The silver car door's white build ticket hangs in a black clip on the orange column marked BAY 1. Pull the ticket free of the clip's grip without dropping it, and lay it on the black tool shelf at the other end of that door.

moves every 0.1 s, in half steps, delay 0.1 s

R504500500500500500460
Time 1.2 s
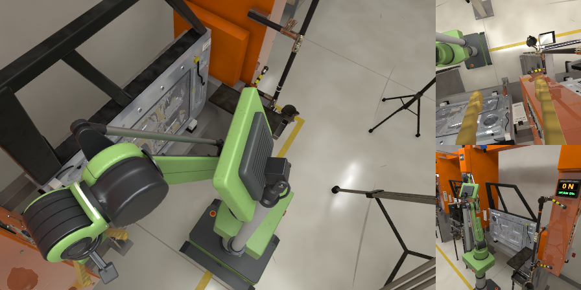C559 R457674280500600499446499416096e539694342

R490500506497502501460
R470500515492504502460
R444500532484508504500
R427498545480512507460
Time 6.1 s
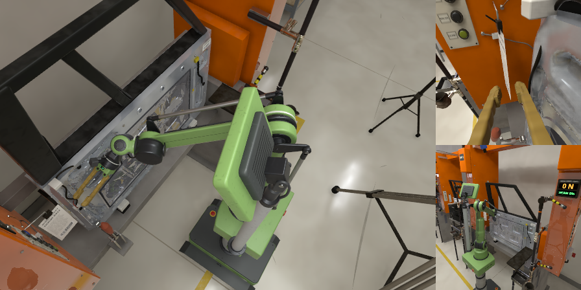C559 R399773342444550434421491560026e569684375

R468536460503494495500
R474530461
R479524465
R486518469
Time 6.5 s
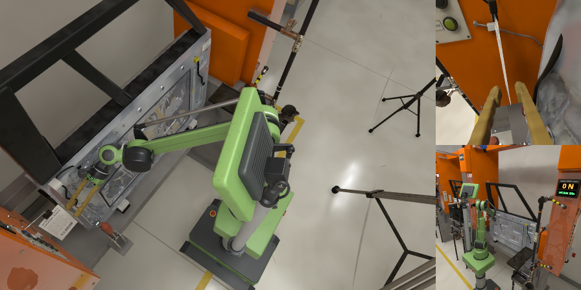C559 R392780334448553433419493558026e557685375

R488514477
R490510482
R497504489
hold
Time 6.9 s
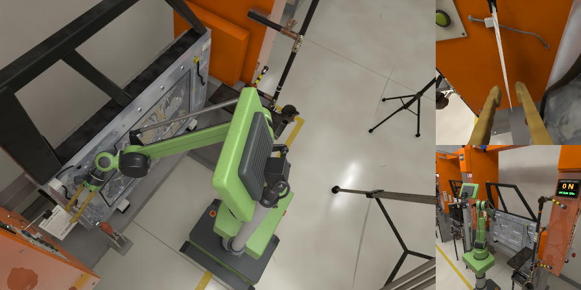C559 R389783330448553433419493558026e552686374

hold
hold
R500496500500500500474
hold
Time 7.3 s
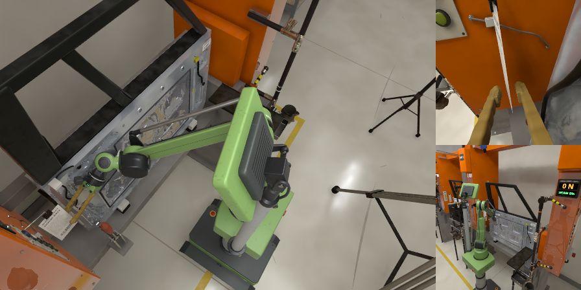C559 R389783330448553433419493558026e552686374

R500498500
hold
hold
hold
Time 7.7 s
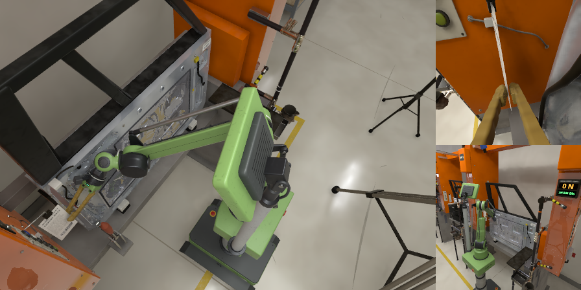C559 R389783330448553433419493558000e551686374

hold
hold
R501502498
R504510498
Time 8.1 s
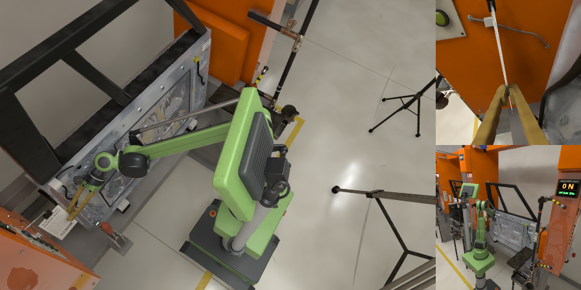C559 R389784330448553433419493558000e551686374

R508518498
R515522497
R526520499
R532514498
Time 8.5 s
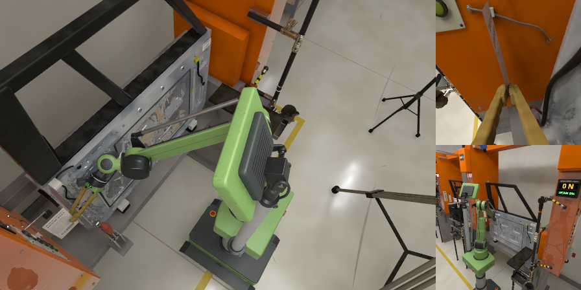C559 R392788330448552433419493558000e551686374

R523506497
hold
hold
hold
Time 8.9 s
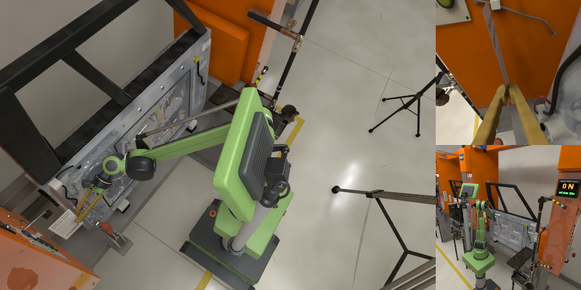C559 R394789330448553433419493558000e552686374

R523492511506498506500
R545488526512496512500
R571480542518496520500
R583480549524494523500
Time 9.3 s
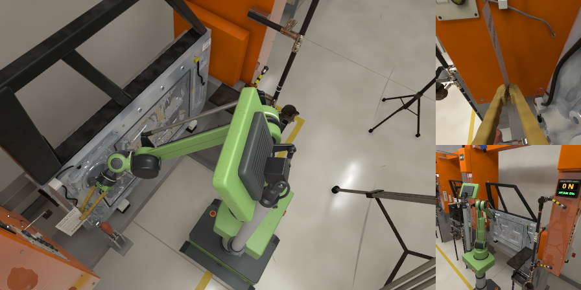C559 R400788334446553435418486556000e557685375

R590482555527492525500
R595482560529492526500
R596484561530494524500
R595486563531494523500
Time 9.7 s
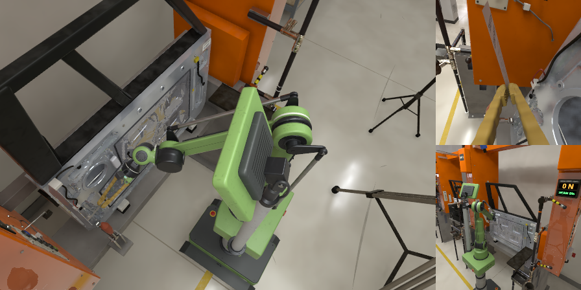C559 R418785346439555442420461546000e581684374

R593490566532494524500
R590492567532494524500
R590492567533494522500
R587492570534494520500
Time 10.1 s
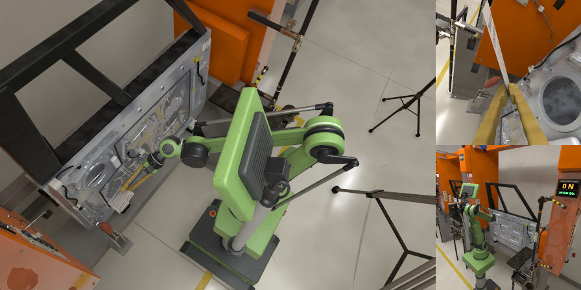C559 R437783360433556452427439531000e607688370

R583494572535496519500
R582496574535498519500
R581496575537498517500
R577498578538498515500
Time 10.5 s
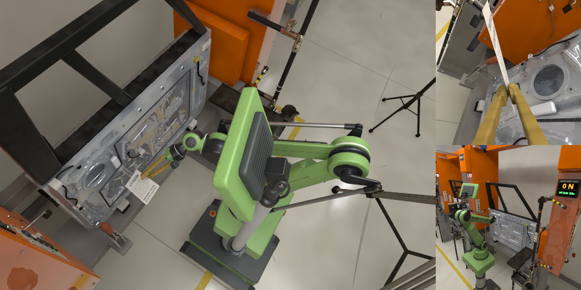C559 R454783376426557463436424512000e630697358

R571498581540500512500
R570496583541500510500
R567496583542502508500
R566496585541502505500
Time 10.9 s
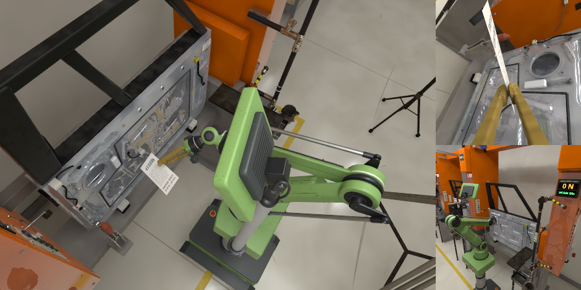C559 R469783392422558478443419489000e641708339

R563496586542502504500
R560496587541502501500
R558494587540504498500
R559494588540506498500
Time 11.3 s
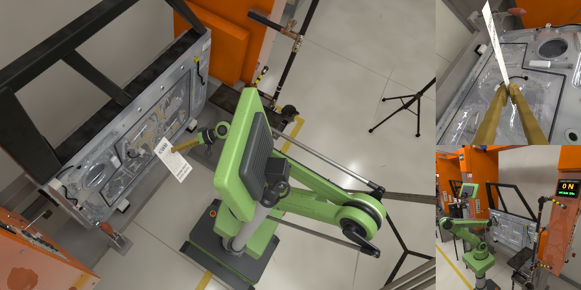C559 R481784410420560495445424466000e639717318

R560492587540506496500
R560490584542504492500
R558490583541506489500
R558490583539506488500
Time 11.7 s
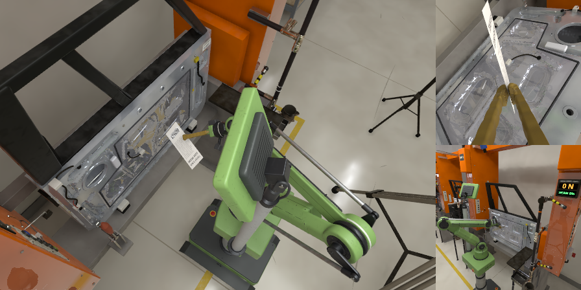C559 R492783427422561514442438447000e629722302

R559490581539506486500
R557490580538506483500
R558492578536506482500
R558492578534506481500
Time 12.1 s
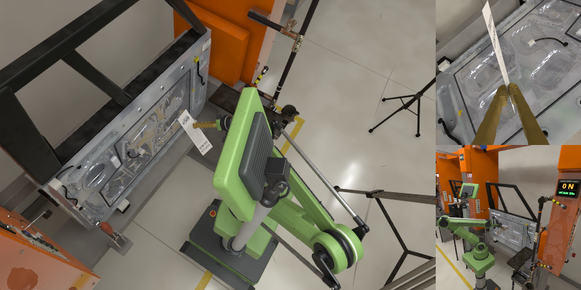C559 R504781445430562535434463434000e615722293

R557494577534506478500
R557498577533506475500
R558502576534506474500
R556504575532504473500
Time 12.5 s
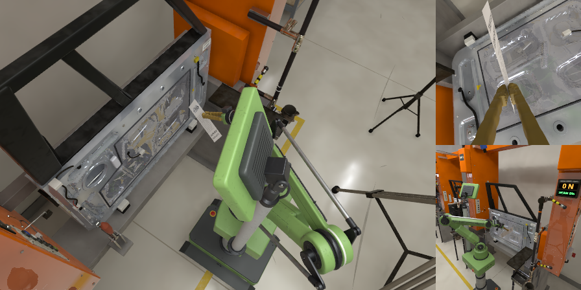C559 R513781458440562550429487431000e608720293

R556508575531504472500
R556512575529504471500
R554514574527504470500
R553518575525502469500
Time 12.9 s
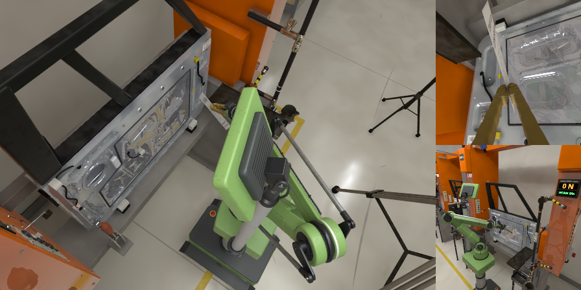C559 R523784473453561564428516432000e602714297

R552524577524502468500
R553528575522502467500
R551530574520502466500
R550534576521500464500
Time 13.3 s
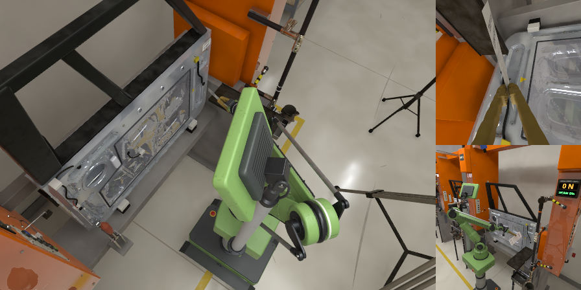C559 R532789488466558574435543437000e595704309

R552538577520500463500
R555542576519500465500
R558544576516500465500
R560546575516500465500
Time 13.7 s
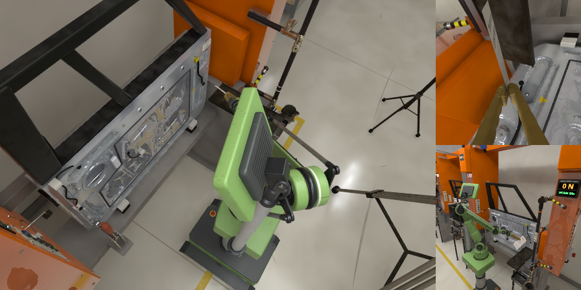C559 R542798504480553583449566445000e587693330

R562544569515500467500
R560540561511500469500
R552534547507500476500
R541524536505500484500
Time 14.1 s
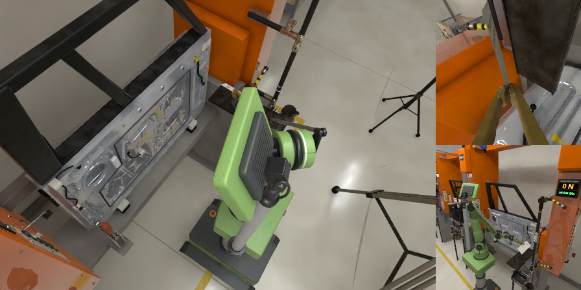C559 R553806517490547588466581453000e579685357

R528512519503502490500
R515504506
hold
hold
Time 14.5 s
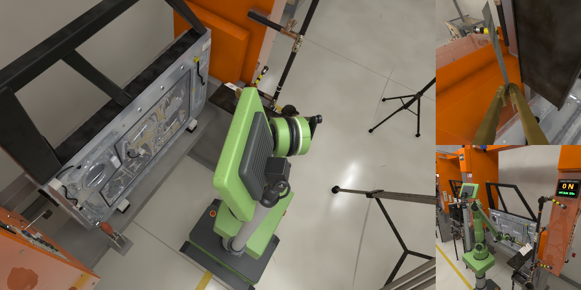C559 R557809520494546589471584455000e577684368

hold
hold
hold
R506500501
hold
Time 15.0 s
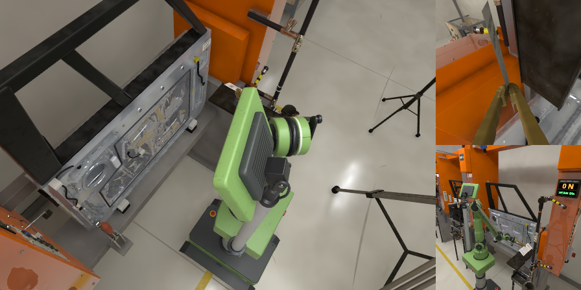C559 R557809520494546589471584455000e577684368

R507498500
hold
hold
R503520499496498502500
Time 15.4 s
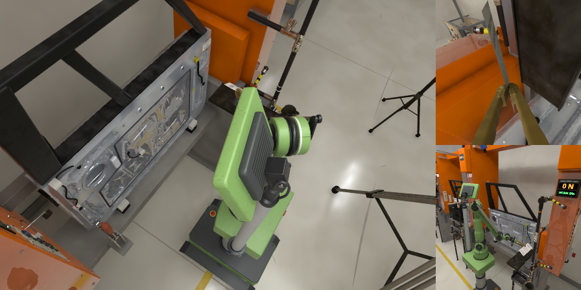C559 R557809520494546589471584455000e577684368

R501540498495498504500
R498550499494498503500
R498550499491498504500
R499544497
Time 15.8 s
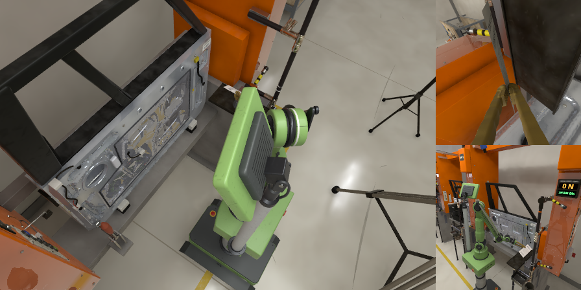C559 R556816520492547588470583453000e576684377

R503538499494500503500
R504528498
R504518498496498502500
R505510499
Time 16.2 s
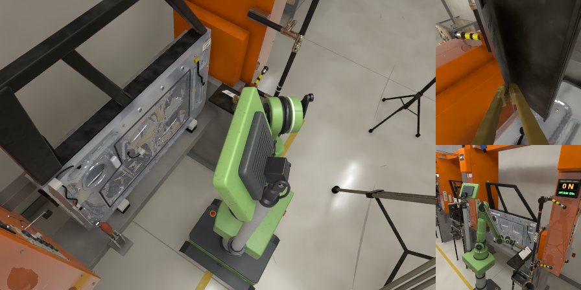C559 R555824520491550586468580450000e574685390

hold
hold
hold
R504498500500500500528
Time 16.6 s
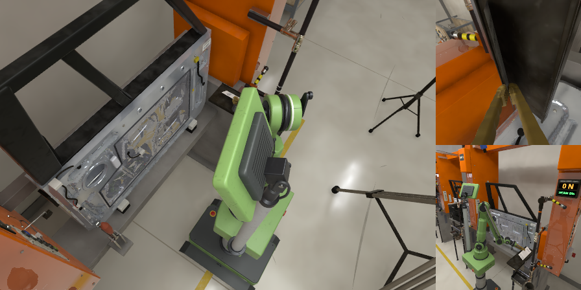C559 R555825520490551585468580449000e574685391

hold
hold
hold
hold
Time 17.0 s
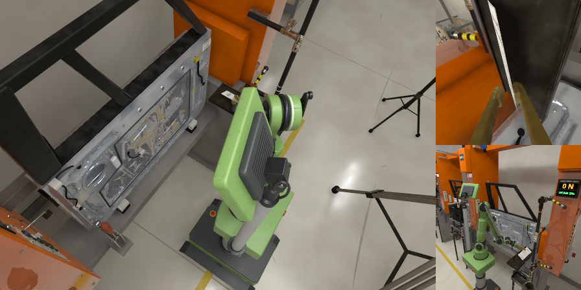C559 R555825520490551586468580449021e574685391

hold
R505500499
R502504492
R496508486
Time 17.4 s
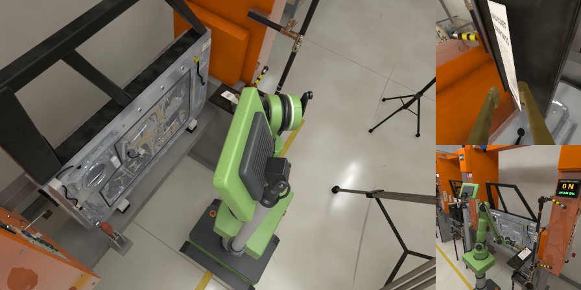C559 R555825520490551586468580449034e574685391

R492510479
R487506474
R487500471
R486490469
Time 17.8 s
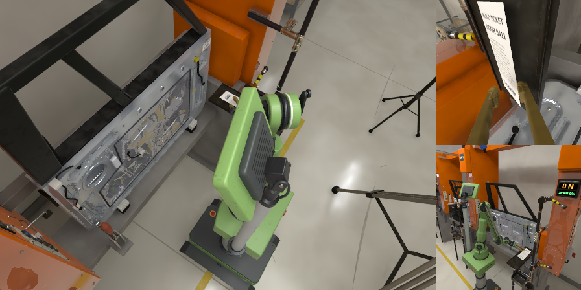C559 R552827515490551586468580449034e574685392

R484472465
R482452459
R481438457
R481434461
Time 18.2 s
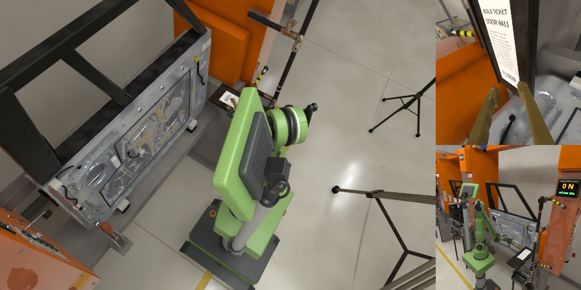C559 R548821508491551585468580448034e576684376

R481434466
R484436468
R488440470
R492458482
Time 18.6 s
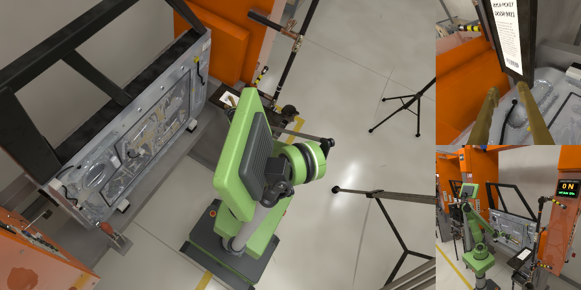C559 R543807500491552585468579448034e588689342

hold
hold
R504498500
hold
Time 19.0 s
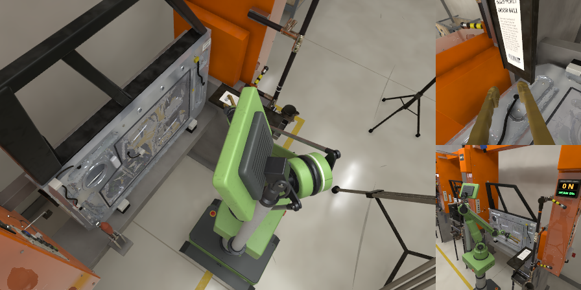C559 R542805499490551585468580449034e589690338

hold
hold
hold
hold
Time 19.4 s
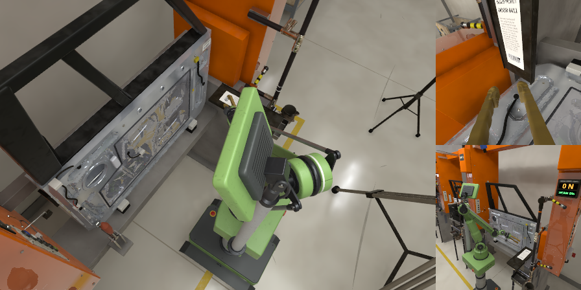C559 R542805499490551586468580449034e589690338

hold
hold
hold
hold
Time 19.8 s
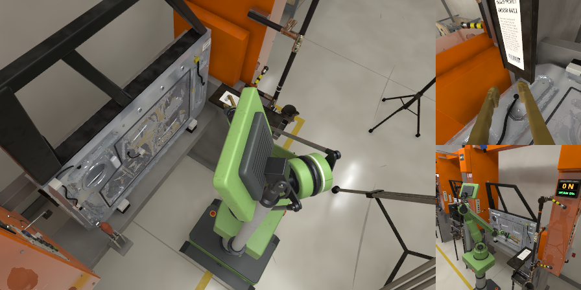C559 R542805499490551586468580449034e589690338

hold
hold
hold
hold
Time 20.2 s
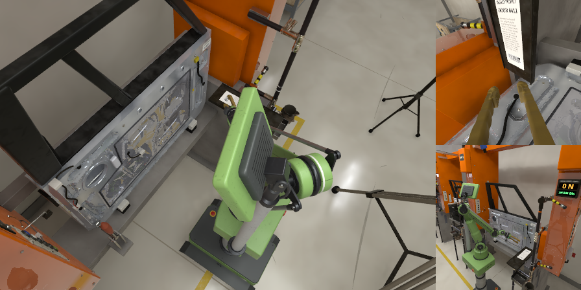C559 R542805499490551586468580449034e589690338

done
